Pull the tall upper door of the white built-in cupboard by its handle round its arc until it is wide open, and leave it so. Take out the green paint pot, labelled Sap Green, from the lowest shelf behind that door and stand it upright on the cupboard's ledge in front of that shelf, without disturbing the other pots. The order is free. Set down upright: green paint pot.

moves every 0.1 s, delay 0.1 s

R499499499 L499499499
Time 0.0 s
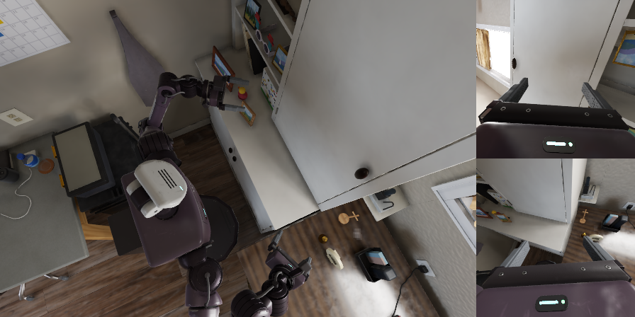C573 R544726247540573555573511432110e478708152 L507721380599507485514512598110e401777370

R499501499 L499501500
R498505500e501505500 L499505500e500506500
R498511500e501512500 L498510499e500512501
R499516499e501517500 L498515499e500517501
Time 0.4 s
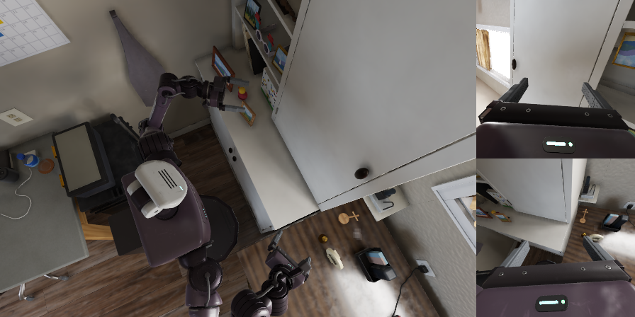C573 R544729247540573555573511432110e478710152 L507724380599507485514512598110e401779370

R499520499e500520500 L499520500e500520499
R499524499e498521500 L499525500e499523496
R499525500e497521500 L499525499e499523496
R498522500e499521500 L499521499e500522499
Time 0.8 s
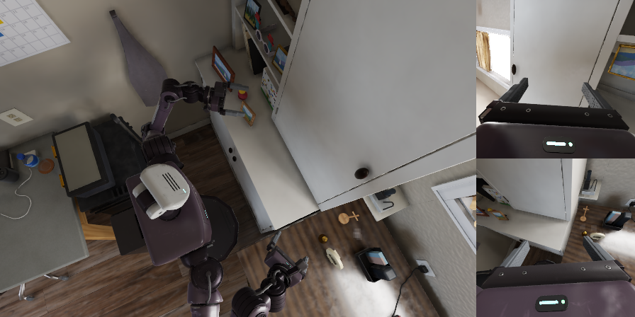C573 R544739247540573555573511432110e477719152 L507735380599507485514512598110e401789369

R498519499e501521500 L498519500e500520501
R499519499e501521500 L498519500e500520501
R499520500e501520500 L499520499e500520500
R499519500e501520500 L499519499e500520501
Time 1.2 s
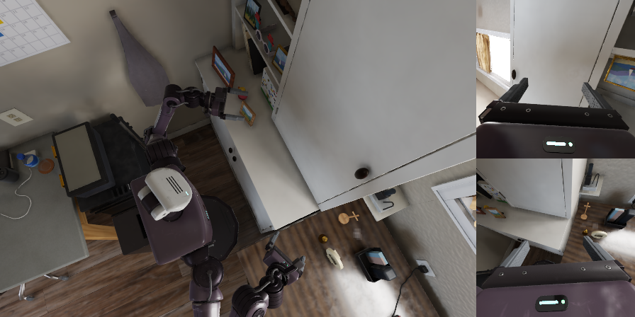C573 R544748247540573555573511432110e477728152 L507744380599507485514512598110e401798369

R499519499e501521500 L499519500e500520501
R499520499e500521500 L499520500e500520500
R498521499e500520500 L499521499e500521499
R498520499e500520500 L499520499e500521500
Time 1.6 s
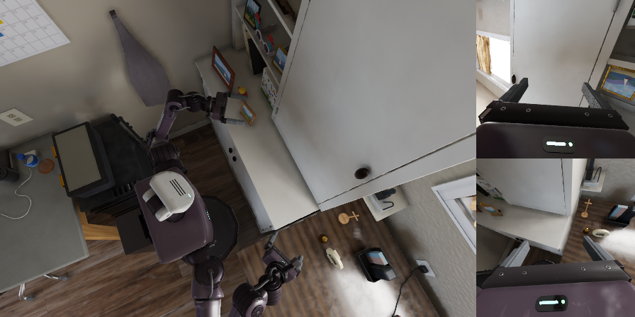C573 R544758247540573555573511432110e477737152 L507753380599507485514512598110e401807369

R499519500e501520500 L499519500e500520501
R499519500e502520500 L498518500e500519501
R499519500e501520500 L498519500e500519500
R499519499e501520500 L499519499e500520501
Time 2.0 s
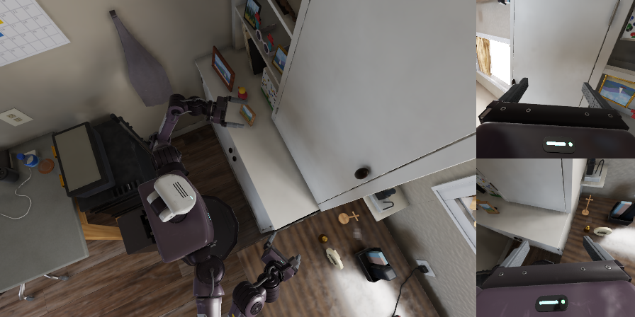C573 R544766247540573555573511432110e477746152 L507762380599507485514512598110e401816369

R499519499e501520500 L499519499e500520501
R499519499e501520500 L499518499e500520501
R499516500e503519500 L499516500e501518503
R499511500e505517501 L499512500e502515506
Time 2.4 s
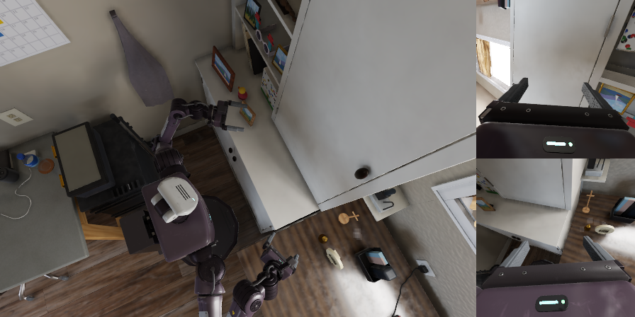C573 R544774247540573555573511432110e477755152 L507770380599507485514512598110e401824369

R499506500e503510500 L499506500e501508504
Re502503500
hold
R498500499
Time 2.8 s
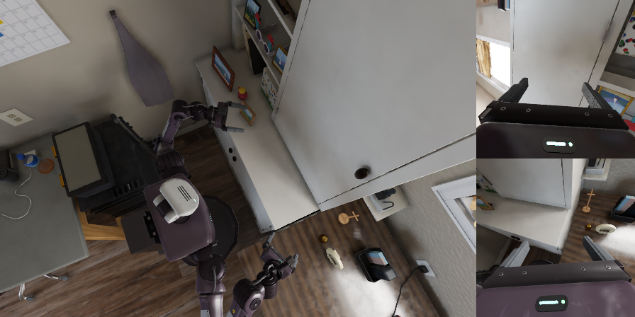C573 R544776247540573555573511432110e478757152 L507771380599507485514512598110e401826371

hold
hold
L504486490502506497500
L509471480504513494500
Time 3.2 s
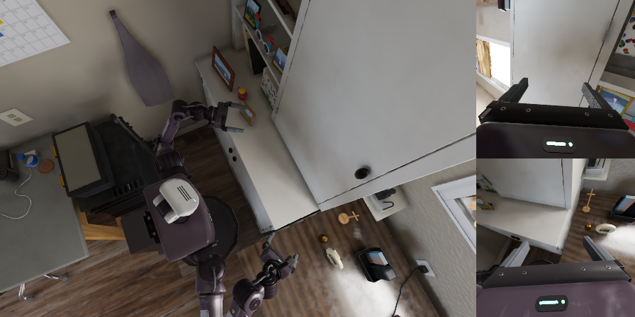C573 R543776247540573555573511432110e478757152 L508769378598506482518510598110e402826372

L512461474505517493500
L514456471507518492500
L514455470508518492500
L514455470508518492500
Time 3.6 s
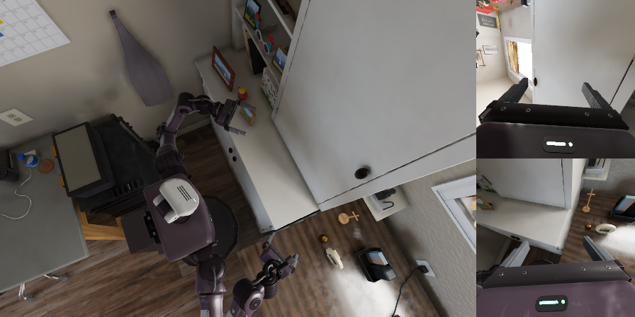C573 R544776247540573555573511432110e478757152 L515751366590498457543498590110e410813387

L514454470509517492500
L514457472509515493500
L511466479508511495500e502450520
L508476485506507496500e499460512
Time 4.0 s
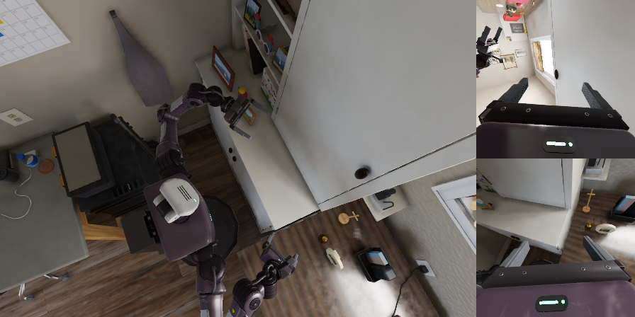C573 R544776247540573555573511432110e478757152 L521733355578498437561482577110e414791400

L507480488505506496500
L507481488504506497500
L508480489505505497500e519480506
L510479488506504497500
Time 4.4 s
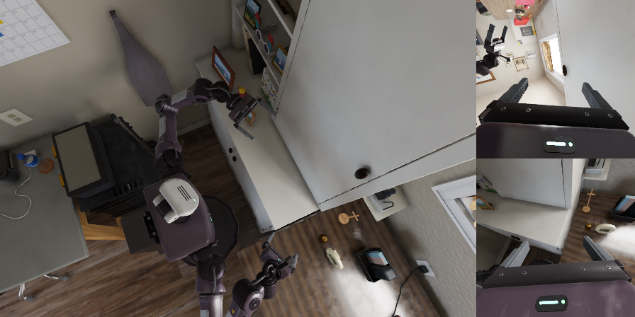C573 R543776247540573555573511432110e478757152 L525725350572499431567473570110e418779403

L511478486507504497500
L512478484508505497500
L517474482511504496500
L523469479514503496500
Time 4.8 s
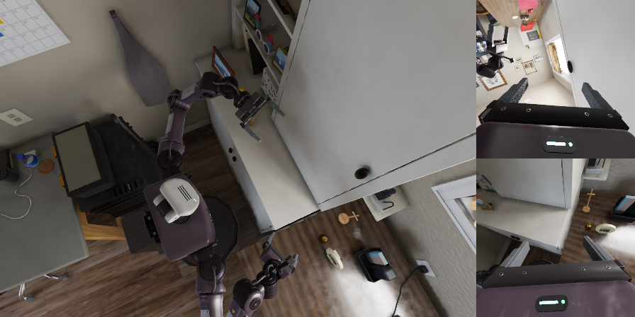C573 R544776247540573555573511432110e478757152 L531715344567505426569461561110e436771403

L528468476516502495500
L533470474518500494500
L537474475520497492500
L539478475521495490500
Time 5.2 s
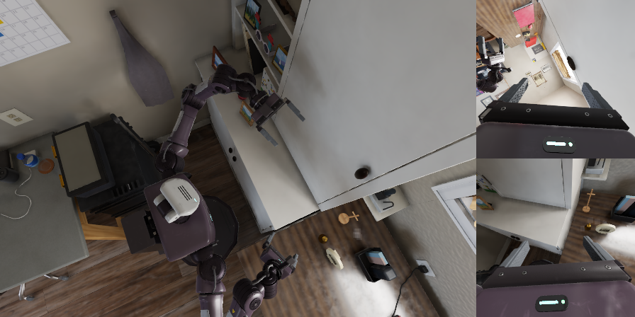C573 R544776247540573555573511432110e478757152 L546702333568519429565440547110e455749395

L541485474522494488500
L543491474522492485500
L542497474521491481500
L539501474520492479500
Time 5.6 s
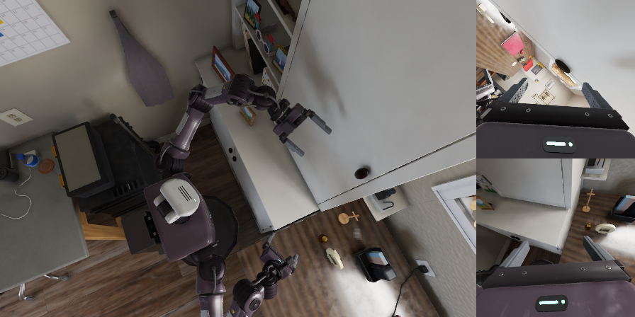C573 R544776247540573555573511432110e478757152 L565698320579523444545415528110e464736384

L535504473518493478500
L532506474517493477500
L527507476515494478500
L521507479512496480500
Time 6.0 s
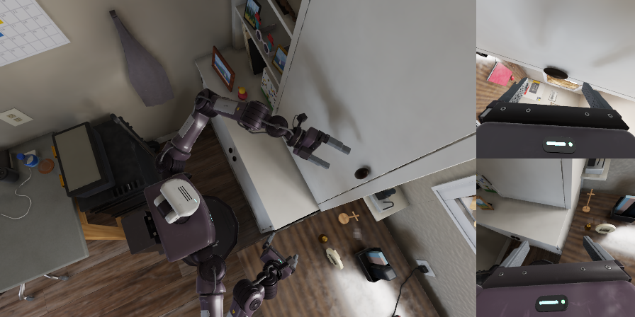C573 R544776247540573555573511432110e478757152 L580701309590509457513401506110e471736380

L512505486507497486500
hold
hold
hold
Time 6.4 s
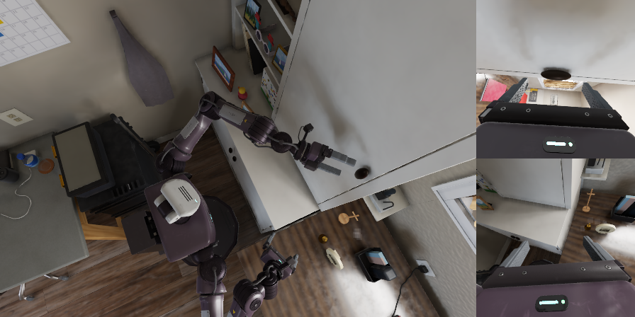C573 R544776247540573555573511432110e478757152 L584702305592500460500400500110e473738379

hold
hold
L498499500
L497499501
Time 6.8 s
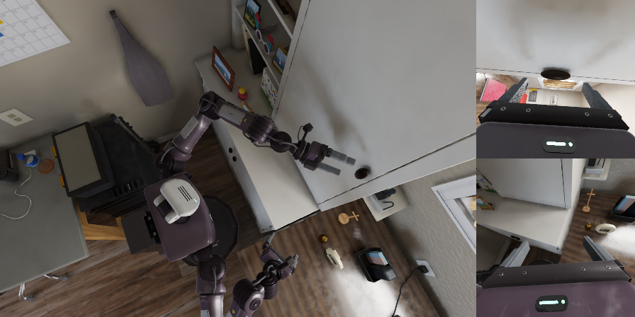C573 R544776247540573555573511432110e478757152 L584702305591500460500400500110e473738379

hold
hold
hold
L509499495
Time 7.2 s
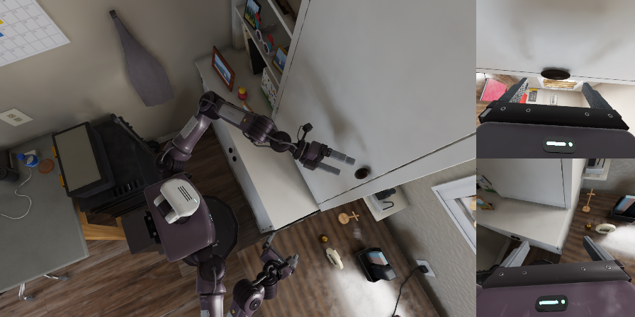C573 R544776247540573555573511432110e478757152 L583702305591500460500400500110e473738379

L520499491
L523499490
L520499492e511495484
L514499495e506493487
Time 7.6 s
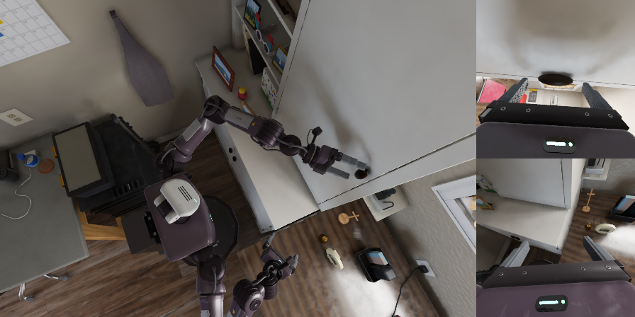C573 R544776247540573555573511432110e478758152 L593702300591500459501400500110e478736372

L508498498500500499500e504494491
L503498500e503497495
L500499501
hold
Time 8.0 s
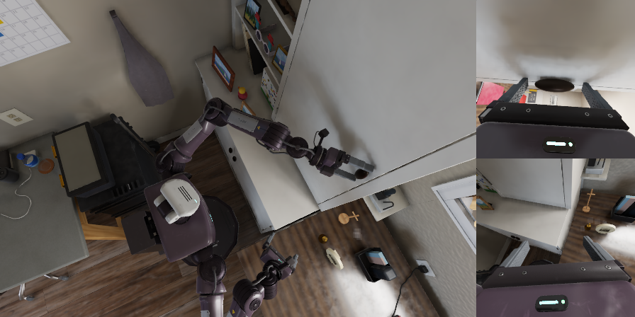C573 R544776247540573555573511432110e478757152 L596702300591500459500400500110e479734370

hold
L498500500500500500460
L498499500500500500460
L498499501500500500460
hold
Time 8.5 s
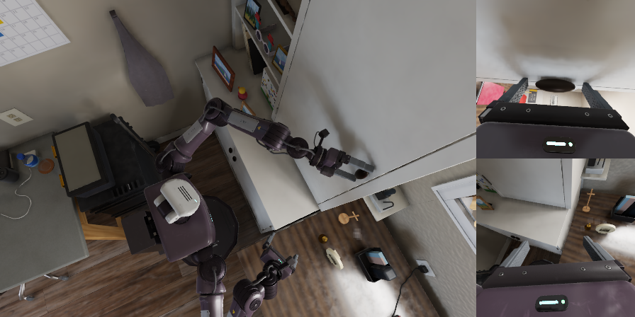C573 R544776247540573555573511432110e478757152 L596702300591500459500400500110e479734370

hold
L498499501500500500460
L498499500500500500460
L498498500500500499460
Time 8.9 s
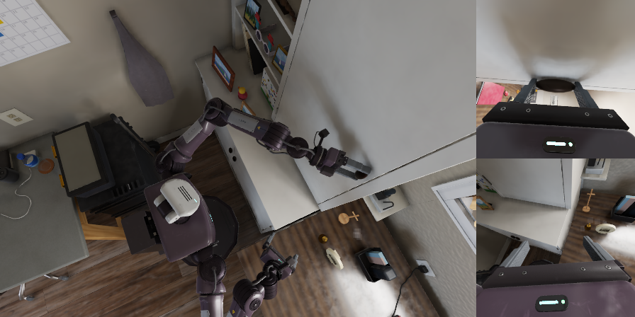C573 R544776247540573555573511432110e478757152 L596702300591500459500400500075e479734370

L498498500500500500490
L498498500500500500490
L491498498500501500490
L479499493500503500500
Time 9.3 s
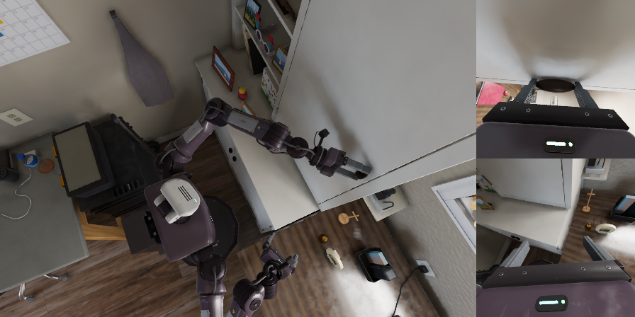C573 R544776247540573555573511432110e478757152 L595702299591500459500400500075e478734371

L465499488500505500500
L453499485500507500500
L447499486500508500500
L446499488500508500500
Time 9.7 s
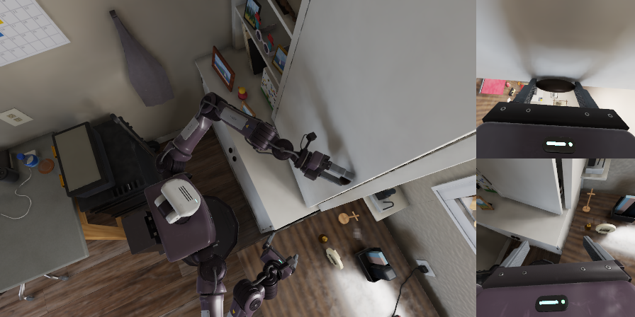C573 R543776247540573555573511432110e477758152 L577702293586500450500400500075e472736379

L446499491500508500500
L445499493500509500500
L444499496500509500500
L443499498500509500500
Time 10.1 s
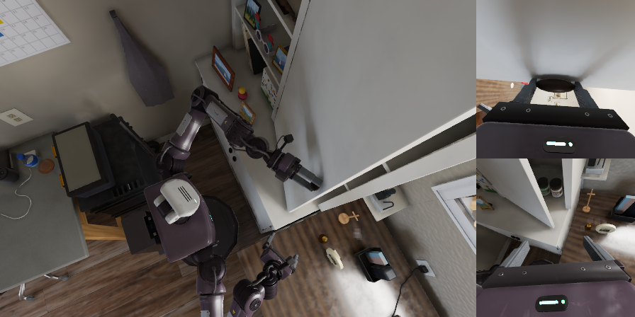C573 R544776247540573555573511432110e478757152 L553702290579500439500400500075e462739388

L442499501500508500500
L442499504500508500500
L443499507500509500500
L444499510500509500500
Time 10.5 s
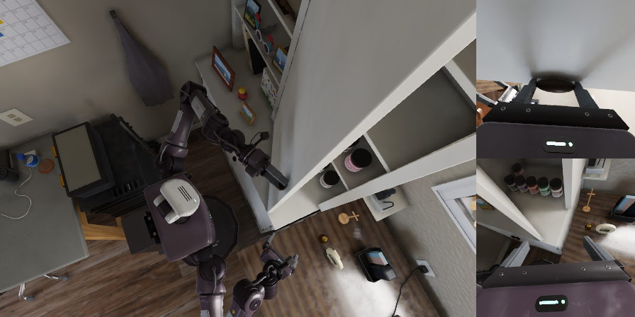C573 R544776247540573555573511432110e478757152 L528702292570500429500400500075e449744396

L445499512500509500500
L445499515500508500500
L446499518500507500500
L447499521500505500500
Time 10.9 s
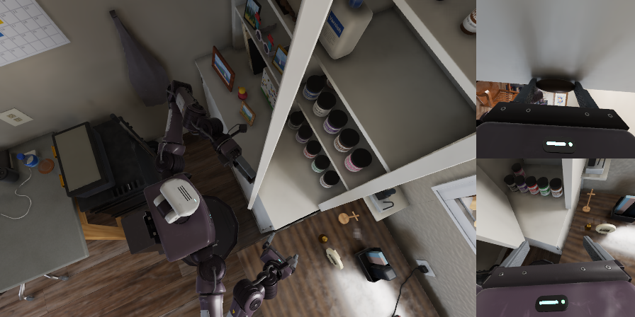C573 R544776247540573555573511432110e478757152 L505702298560500420500400500075e431753402

L449498523500503500500
L450498526
L452498528
L453498530e425521476
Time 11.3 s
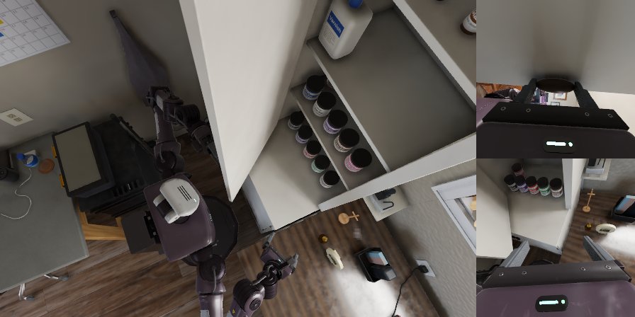C573 R544776247540573555573511432110e478757152 L483702310557500418500400500075e405763400

L455499532e430521469
Re503502499 L457499535e444522467
L459499536e460523471
L461499538
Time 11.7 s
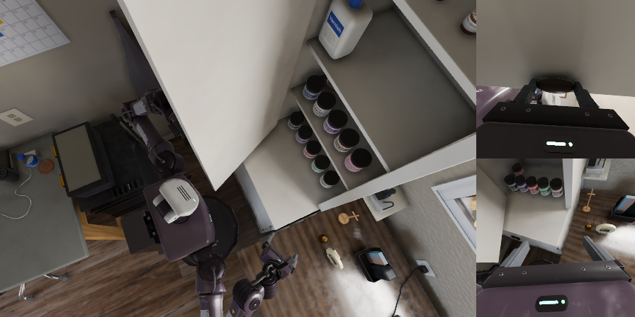C573 R543776247540573555573511432110e479758152 L465702325557500418500400500075e379773387

L463499540
L464498542
L466498544
L469499546
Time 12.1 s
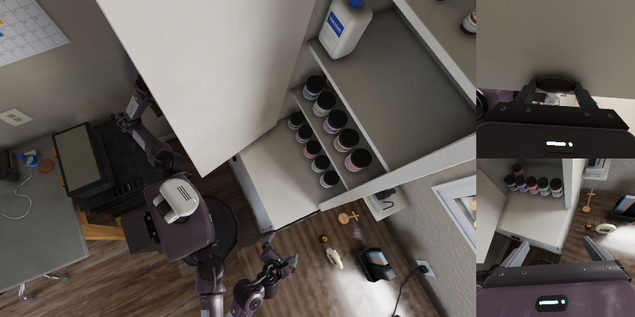C573 R544776247540573555573511432110e479758152 L450702344557500418500400500075e374780382

L472498545
L476498543500500500500
L480498538
L485498530
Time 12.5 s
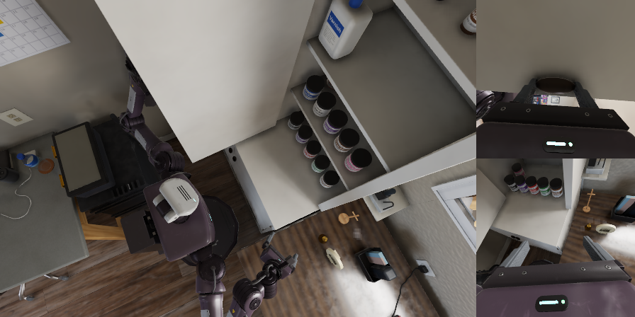C573 R544776248540573555573511432110e479758152 L440702363557501418500400500075e378782385

L490498519
hold
L498499499
hold
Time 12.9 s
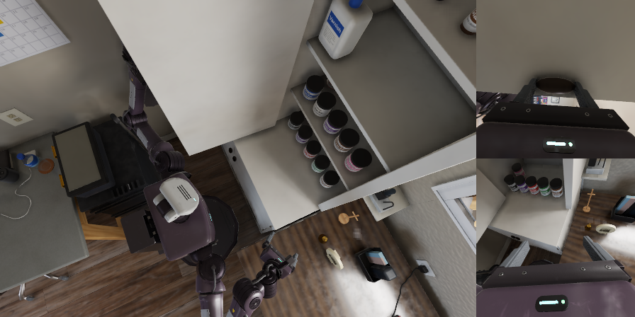C573 R543776248540573555573511432110e479758152 L438702369557500418500400500075e379782386

hold
R499500499500500500469 L498499499500500500535
hold
hold
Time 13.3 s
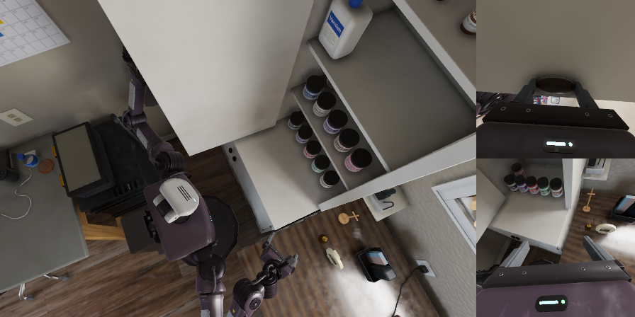C573 R544776248540573555573511432110e479758152 L438702368558500418500400500075e379782385

R499499498
hold
hold
L500499499
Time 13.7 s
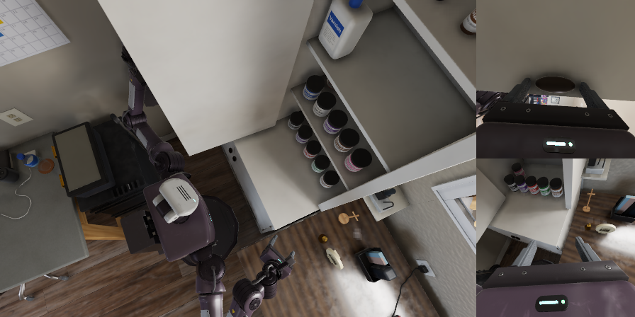C573 R543776247540573555573511432079e479758152 L437702368558500418500400500110e379782385

hold
R503503507502498501500 L498500503
R508509521505495502500 L493500510
R513515533507493503500 L490500517500498500500
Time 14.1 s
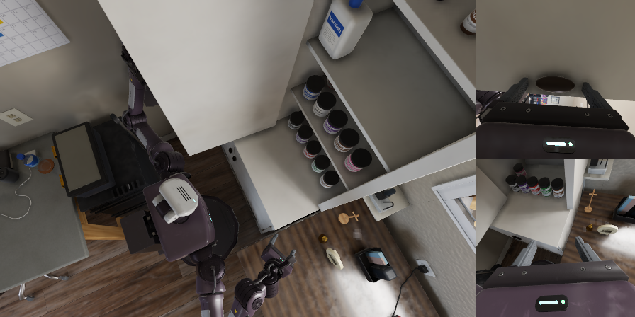C573 R545778252537572559575514435079e483759152 L436702371558500418500400500110e380782386

R517518540507494504500 L489500523500496500500
R519519542507496503500 L487499528500493500500
R520519543507498502500 L486499532500491500500
R519519543506501501500 L486499532500490500500e489488492
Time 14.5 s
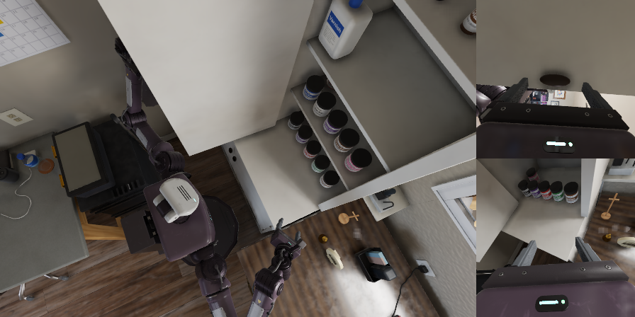C573 R554786270529567568578524443079e506767159 L431702383565500424500400500110e378780385

R519520543505503499500 L488499528500490500500
R520520542503505498500 L492500518501492500500
R521520541502507498500 L496500507
R522521541501509497500
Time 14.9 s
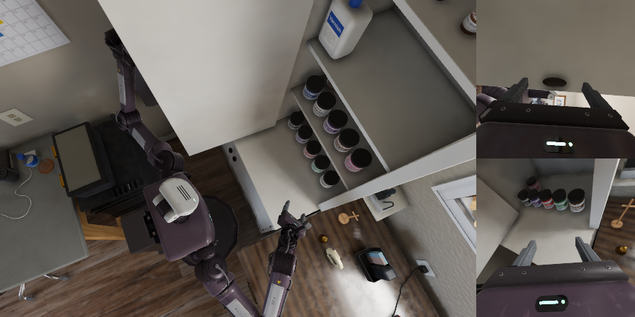C573 R563796289534563569575527439079e526781175 L428702393573501432500400499110e375776383

R522521541500510496500 L500499498
R521520541499511496500
R521520540497512495500
R521520540496512494500
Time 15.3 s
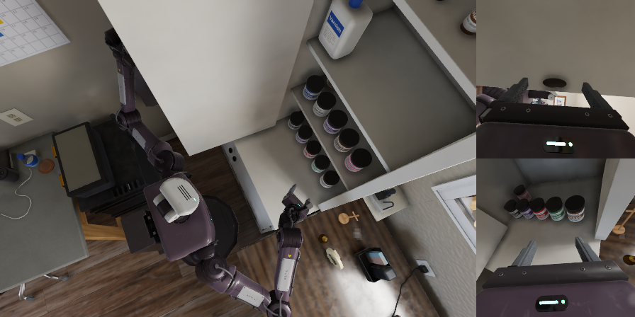C573 R573805308548563561565521427079e538789196 L428702393573501432500400499110e375776383

R521520540495512494500
R521520539495512494500
R520520538495511493500
R518518535494509494500
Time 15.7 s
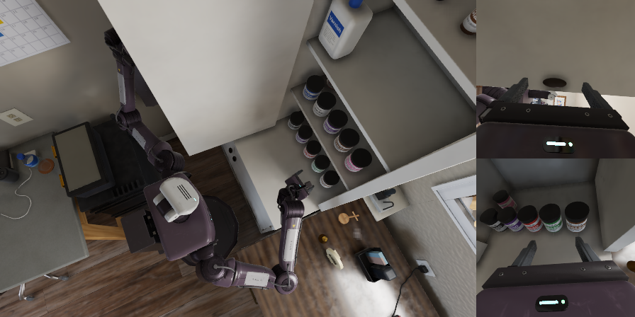C573 R583815326562563547553510416079e544792219 L428702393573501432500400499110e375776383

R515514530495507495500
R512511523496506496500
R509508517497504497500
R506504510498502498500
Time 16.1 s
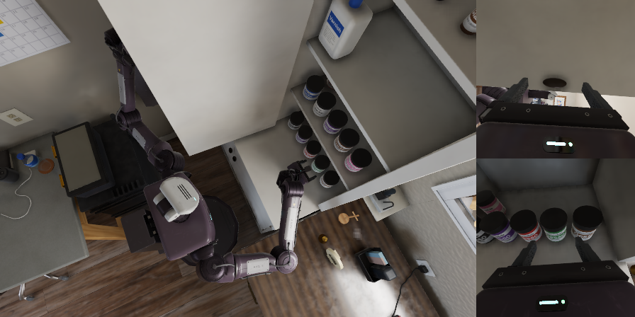C573 R588821337569562537546501411079e544791234 L428702393573501432500400499110e375776383

hold
R500499499
hold
hold
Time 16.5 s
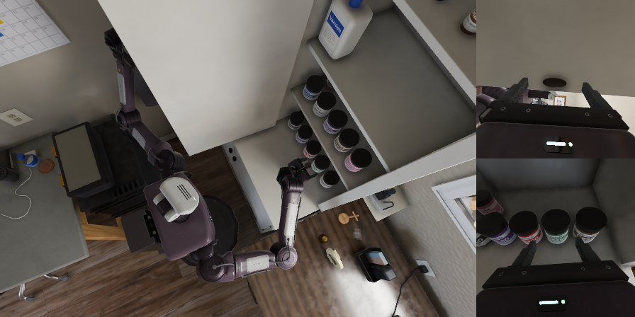C573 R589822338570562536546500411079e544791236 L428702392573501432500400499110e375776383

hold
hold
R499498498 L500499497
hold
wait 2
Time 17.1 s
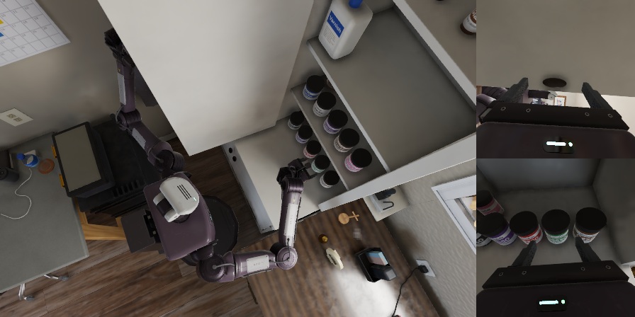C573 R589821338570562536546500411079e544791236 L428702392573501432500400499110e375776383

hold
R510505502
R521511506
R525512509
R524510510
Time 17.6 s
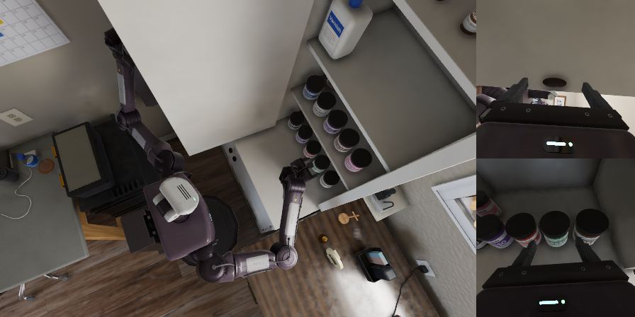C573 R595825340570562536545500411079e544789237 L428702392573501432500400499110e375776382

R519505509
R514502506
R509500504
R507500503
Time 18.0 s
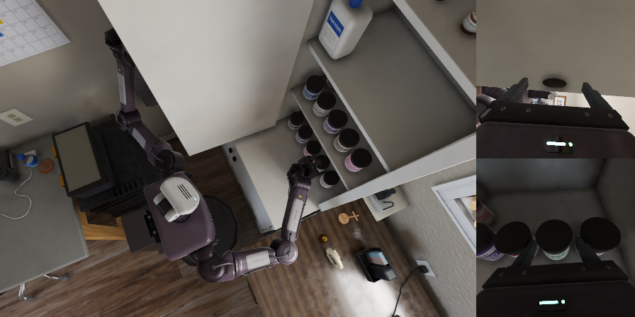C573 R603828344570562536546500411079e544787241 L428702392573501432500400499110e375776382

R507499503
R506499502
R503499501
hold
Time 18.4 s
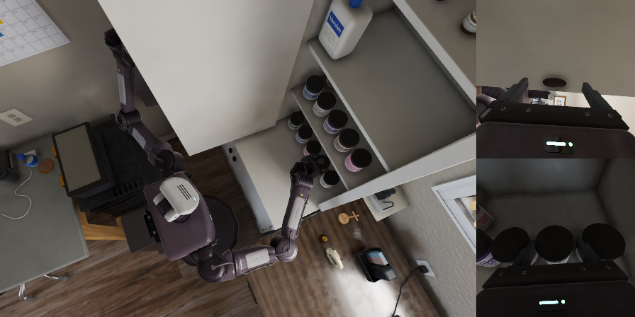C573 R606828346570562536546500411079e543786243 L428702392573501432500400499110e375776382

hold
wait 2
R500500499500500500460
R499500499500500500460
R499499499500500500460
